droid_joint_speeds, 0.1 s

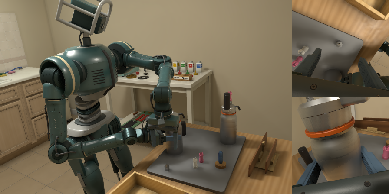R joints 2 16 -36 107 -140 21 -27, 450 34 104, 66 73 -17, 75 -66 2, 74. L joints 86 -11 -99 56 -87 81 -12, 481 -117 136, -2 -1 -100, -98 -19 2, 77. Torso joints 476. Base. Camera 909 -864 631, -52 79 -32, 85 53 -9

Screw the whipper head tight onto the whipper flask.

[0.00, 0.03, -0.01, 0.00, 0.03, -0.02, 0.00, 0.40, -0.28, -0.13, -0.17, -0.28, -0.12, -0.20, 1.48, 0.30, 0.000, 0.000, 0.000, 0.00]
